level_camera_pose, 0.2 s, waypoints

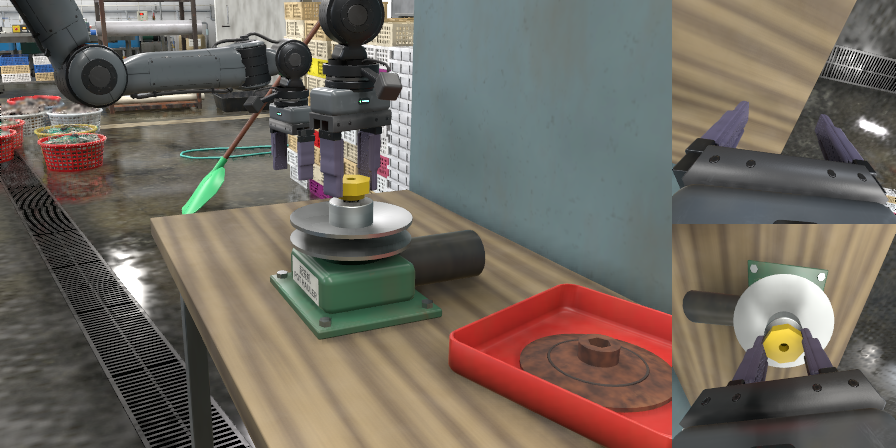R 18 218 872, 0 100 0, -78 0 -63, 47. L -86 299 1322, 0 100 0, -52 0 85, 94. Camera 380, 0 30 95, 100 0 0
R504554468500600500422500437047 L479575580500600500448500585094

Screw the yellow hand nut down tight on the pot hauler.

R505554468500600500402500481037
